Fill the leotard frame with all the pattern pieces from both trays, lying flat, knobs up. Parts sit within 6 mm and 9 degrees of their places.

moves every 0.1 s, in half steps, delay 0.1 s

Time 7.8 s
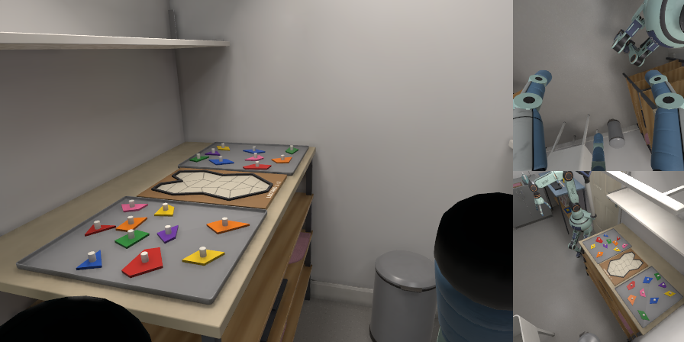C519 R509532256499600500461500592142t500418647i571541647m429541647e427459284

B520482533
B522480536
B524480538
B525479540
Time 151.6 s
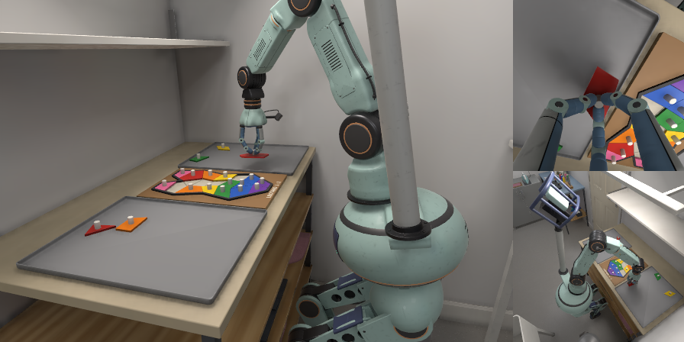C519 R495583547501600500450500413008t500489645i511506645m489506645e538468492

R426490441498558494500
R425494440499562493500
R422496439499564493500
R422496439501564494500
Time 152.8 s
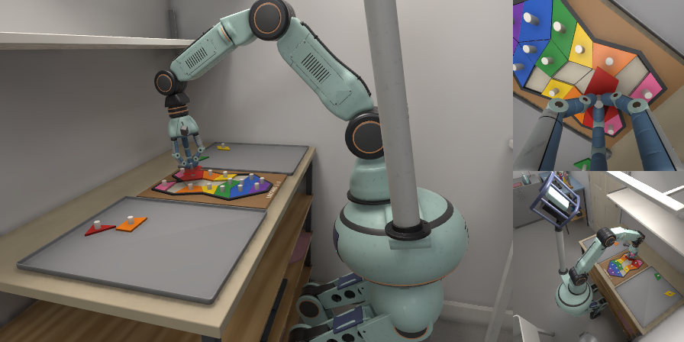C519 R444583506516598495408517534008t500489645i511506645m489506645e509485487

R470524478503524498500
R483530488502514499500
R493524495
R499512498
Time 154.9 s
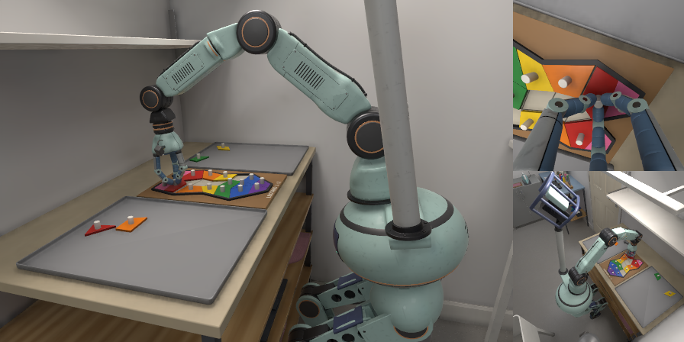C519 R436593502506600498413506549008t500488645i510506645m489506645e507487485

Rt500504499i495497498m505498498
R499500498t500499500i501501500m499501500
R499496498t500497500i503502500m497502500
R500492500t500496499i504503499m496502499
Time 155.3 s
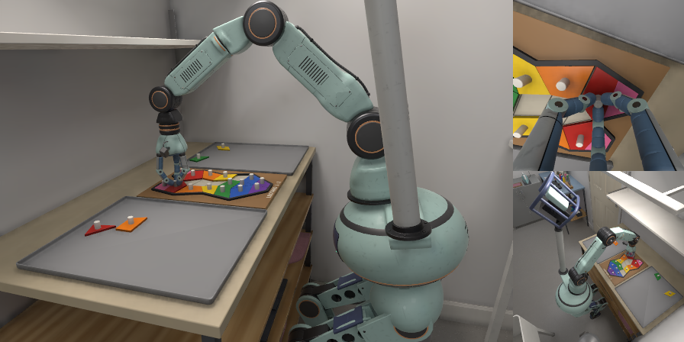C519 R436593502500600500413500549011t500486646i512507646m487507646e509485484

R502478499t500493500i506504500m494504500
R502464499i505503501m496503501
R500464500t500496501m497502501
R500476500i502501501
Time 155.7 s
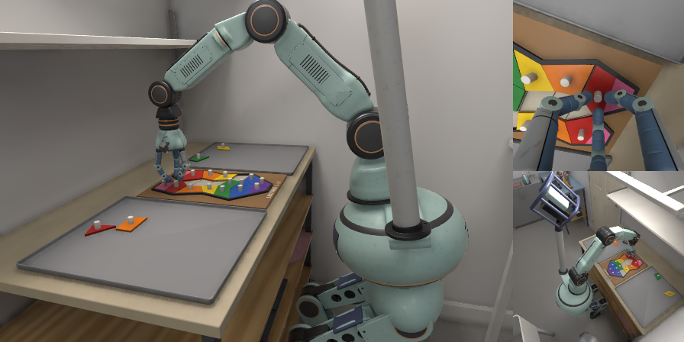C519 R436587501500600500413500549024t500480646i517510646m482510646e511482484

R500486500
hold
hold
hold
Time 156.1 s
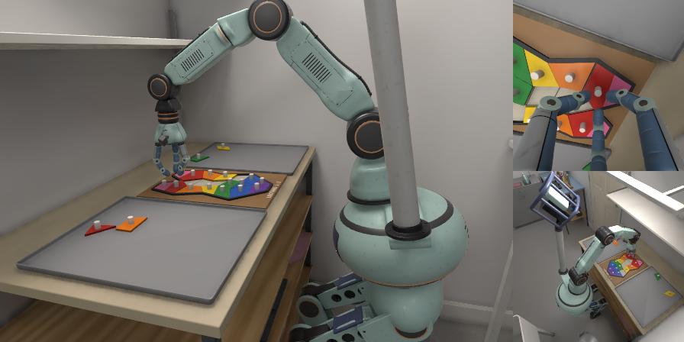C519 R436585501500600500413500549026t500479647i518511646m482510646e512482484

R489498483
R478494462
R466492440
R458492424
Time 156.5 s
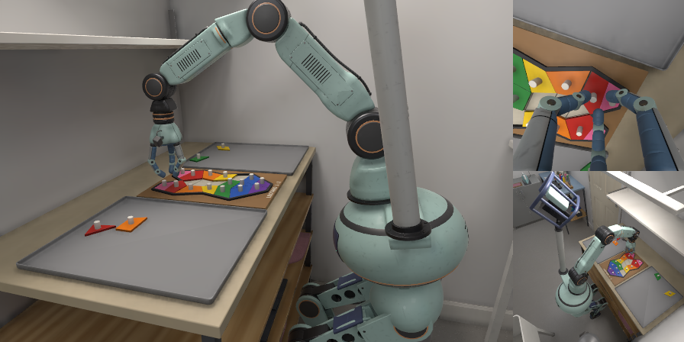C519 R432584494500600500413500549026t500479647i518511646m482510646e509483481

R452496416
R447496410500500503500
R447500407
R450504410
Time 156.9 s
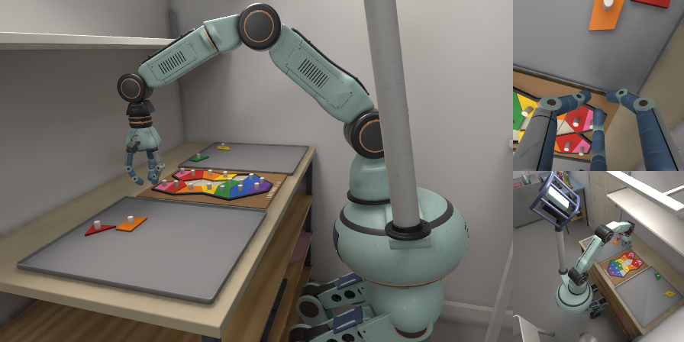C519 R420583474499600500413499549026t500479647i518511646m482510646e502489473

R448508411
R448512411
R450514410
R448514411
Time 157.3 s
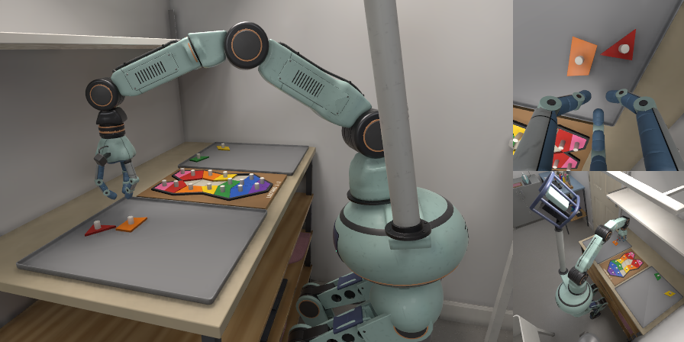C519 R409585454499600500413499549026t500479647i518511646m482510646e493501464

R456510425500500503500
R468504443
R480500465
R488502481498500501500
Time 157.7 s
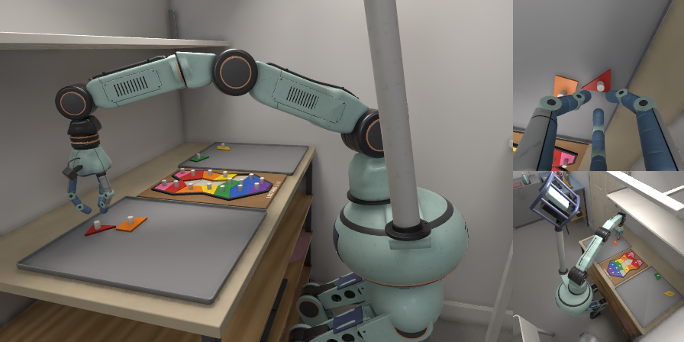C519 R401587441499600501413498549026t500479647i518511647m482510646e488514457

hold
R499500498
hold
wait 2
R501516502500500497500
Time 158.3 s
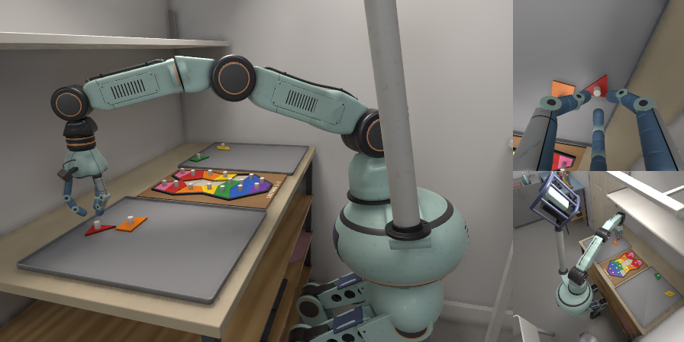C519 R401587440498600500413498549026t500479647i518511647m482510646e487515456

R501534502
R501538502500500497500
R500528500t500505500i496497500m504498500
R500520500
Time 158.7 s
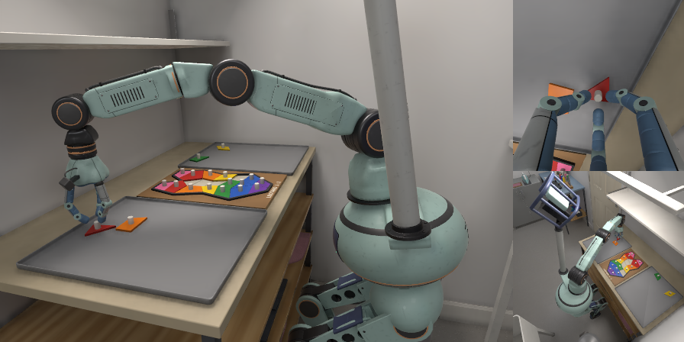C519 R401593440500600500413500549026t500479647i518511647m482510646e486518456

R500512500t500505500i496497500m504498500
R500506500t500505500i495497500m504498500
Rt500505500m504498500
R500500500t500505500i495498500m504498500
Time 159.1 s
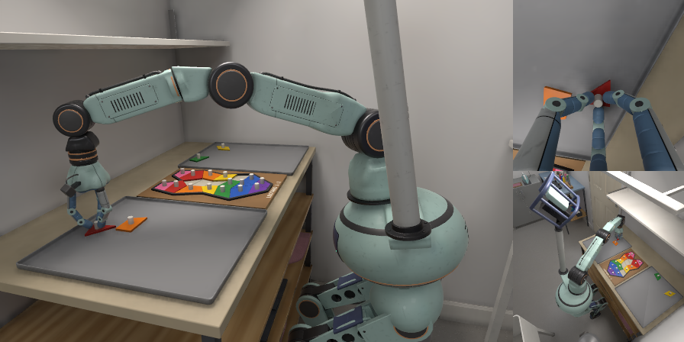C519 R401596440500600500413500549013t500486647i513507647m487508646e486518456

Rt500501500i495497500m504497500
R500494500t500505497i492496496m507496496
R500488500t500511494i485491490m514492491
R500476500t500517490i480489485m520489486
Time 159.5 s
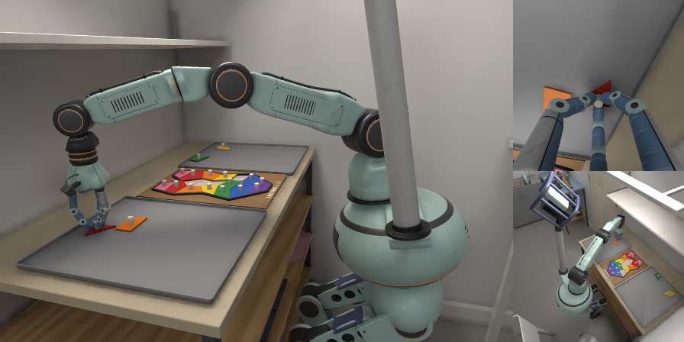C519 R401595440500600500413500549009t500487647i511506647m488506647e486518456

R500464500t500516491
R500458500i482490487
R500460500t500515492
R500474500
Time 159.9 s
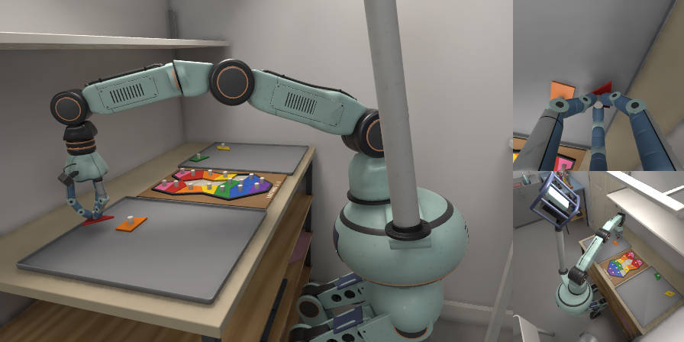C519 R401587440500600500413500549007t500489646i510506646m489506646e486516456

hold
hold
hold
R511498517500498500500
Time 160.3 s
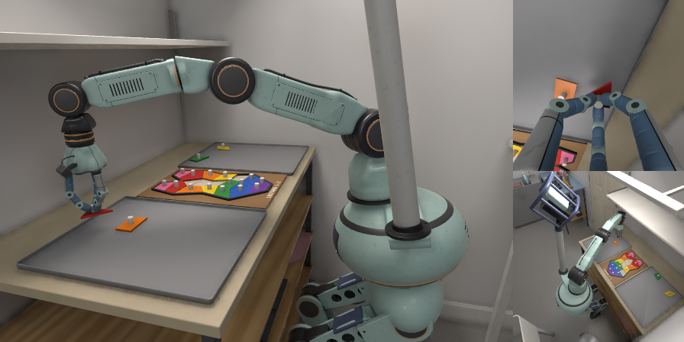C519 R401585440500600500413500549007t500489646i510506646m489506646e487516456

R525496539499494498500
R538492562498488497500
R548492577498486497500
R555490586499484496500
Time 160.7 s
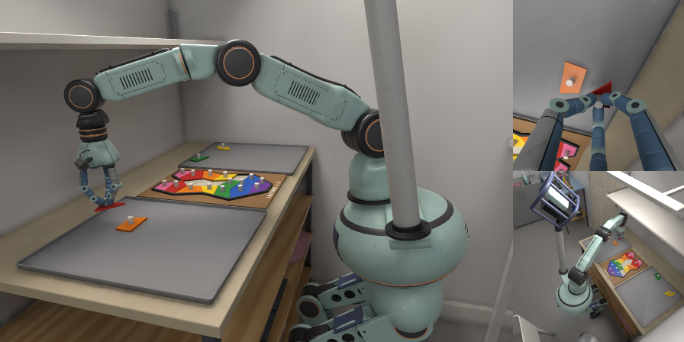C519 R407584450501600499410502544007t500489646i510506646m489506646e490507461

R558488590499484496500
R556490591499484496500
R557492592499482496500
R558496590498482497500
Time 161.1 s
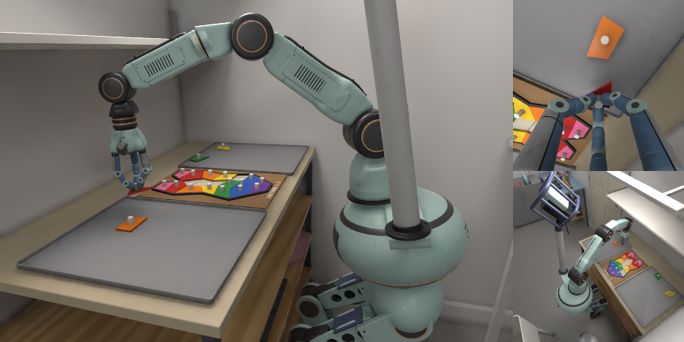C519 R420582470504600498405504532007t500489646i510506646m489506646e499493471

R558500590498484497500
R557504592499484496500
R557506592499484496500
R556508591499484496500
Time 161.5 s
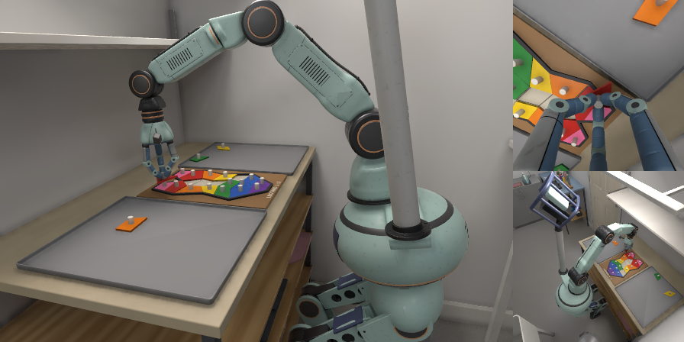C519 R434582493507600496402507518007t500489646i510506646m489506646e509484481

R556510588499484496500
R546512575499486496500
R534514557498490497500
R523524536499494498500
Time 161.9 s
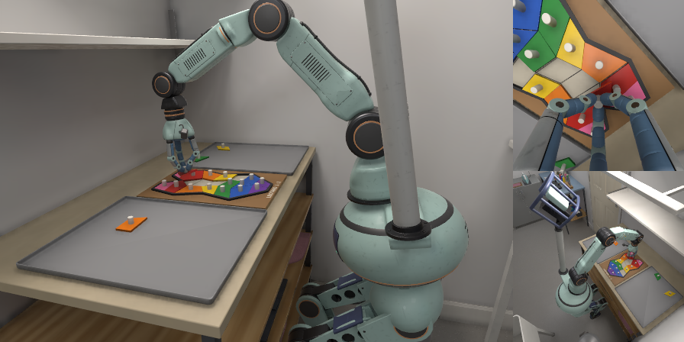C519 R445585509509599495401510507007t500489646i510506646m489506646e513482488

R512532519502496499500
R503524508
R500512500
hold
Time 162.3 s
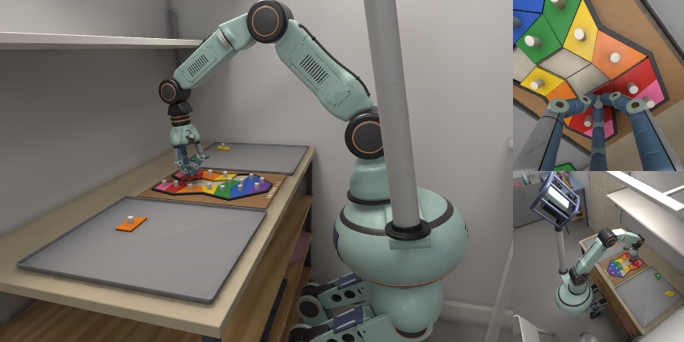C519 R447590512510599496401510506007t500489646i510506646m489506646e512483489

Ri483489488
hold
hold
hold
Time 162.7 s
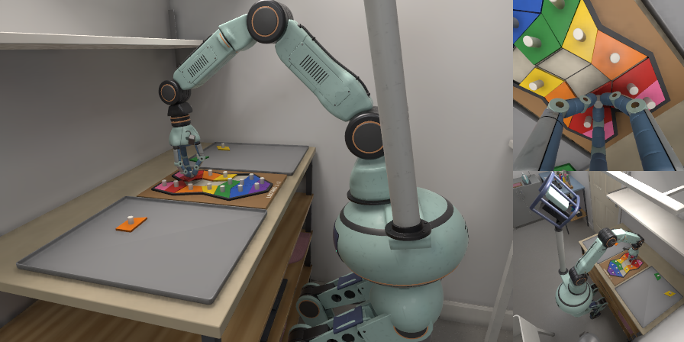C519 R447590512510599496401510506007t500489646i510505646m489506646e511483489

R501504502
R501508502
R500510500
R498510501
R496506501
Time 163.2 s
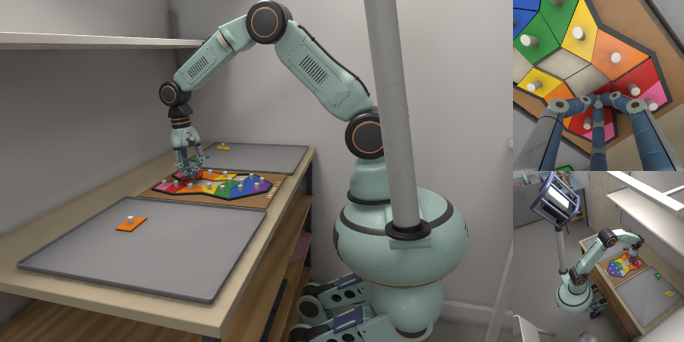C519 R447591512510599496401510506007t500489646i510505646m489506646e511484489

R491502502
R493500501501500502500
R497502500504500505500
R502502499505500509500
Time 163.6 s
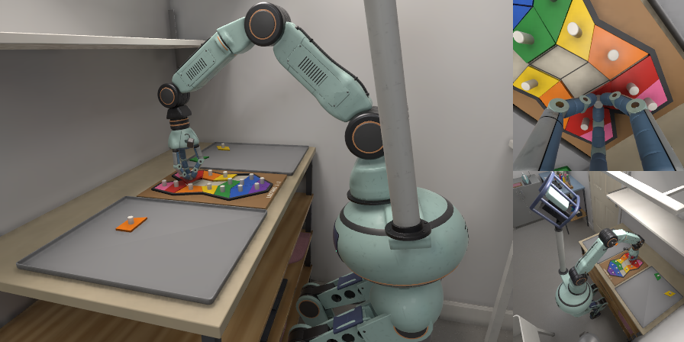C519 R445592512509600497401510506007t500488646i510505646m489506646e510484489

R502504499507500512500
R503504498507500512500
R502504496505500509500t500511495i487492492m515492491
R500502497504500505500t500504498i495497497m505497497
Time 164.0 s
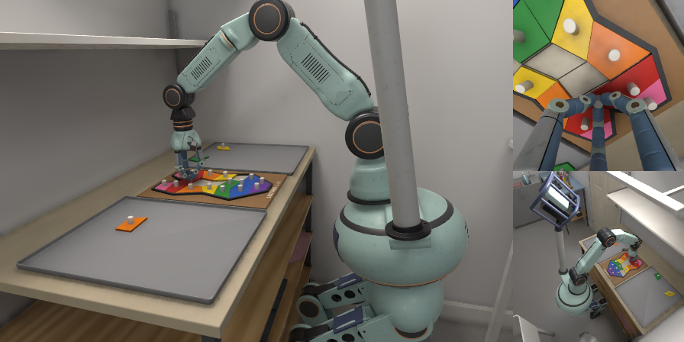C519 R446593512502600501400502506007t500488646i510505646m489506646e513481488

R500500500t500499500i501501500m499501500
R500496500t500497500i503502500m497502500
R500490500t500495500i504502500m496502500
R500478500t500492500i507504500m494504500
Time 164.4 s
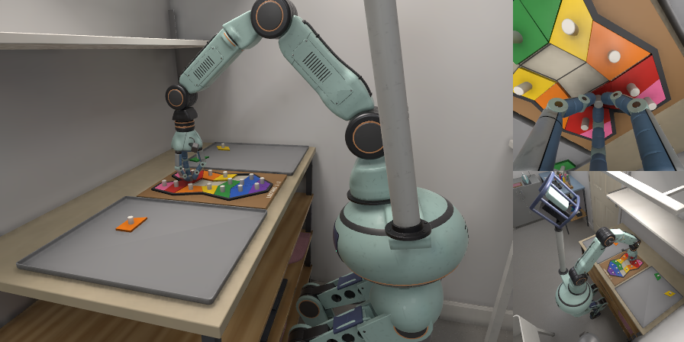C519 R446593512500600502400500506013t500486646i512507646m486508646e514480487

R500466500m495503500
R501466502m497502500
R500474500t500499500
R500486500
